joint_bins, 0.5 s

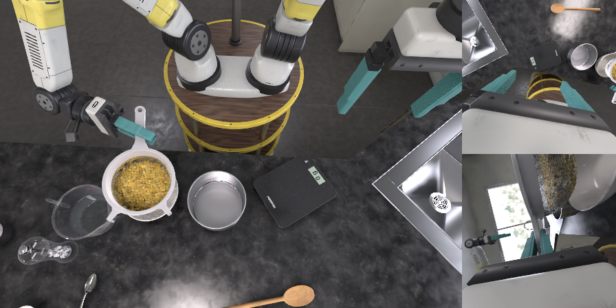R joints 39 21 -6 125 62 91 -64, 460 -203 199, 33 93 -14, -3 -14 -99, 10. L joints -4 7 -6 70 -9 102 -4, 500 245 424, 0 0 -100, 0 -100 0, 110. Camera 734 11 727, -41 -1 -91, -5 100 1

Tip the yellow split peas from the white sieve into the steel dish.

99 99 137 130 112 87 156 0 128 128 128 128 128 128 128 255
